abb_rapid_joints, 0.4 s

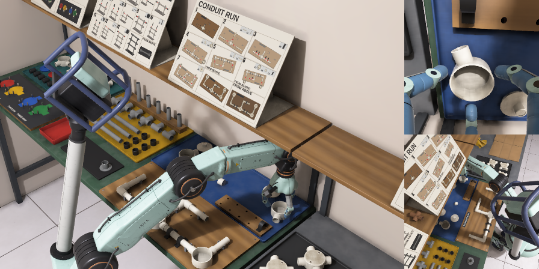R joints -1 33 47 0 85 -84, 638 16 42, 1 1 -100, 9 100 1, 74, tips 0 -45 146, 39 23 147, -39 22 147. Torso joints 17. Base. Camera -88 -1115 1294, 29 76 -58, 93 -36 0
MoveAbsJ [-1.3,33.2,47.5,0.2,84.6,-83.8], vmax, fine, tool0;
g_MoveTo 73.7;
Set_thumb [0.0,-45.1,146.4];
Set_index [38.7,22.5,147.0];
Set_middle [-38.8,22.1,146.9];
Set_torso [16.6];
Set_base [0.0,0.0,0.0];

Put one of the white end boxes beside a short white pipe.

MoveAbsJ [-1.5,33.6,49.0,-0.1,83.3,-83.5], vmax, fine, tool0;
g_MoveTo 74.0;
Set_thumb [0.0,-45.1,146.3];
Set_index [38.9,22.7,147.1];
Set_middle [-39.1,22.2,147.0];
Set_base [0.0,-0.1,0.0];
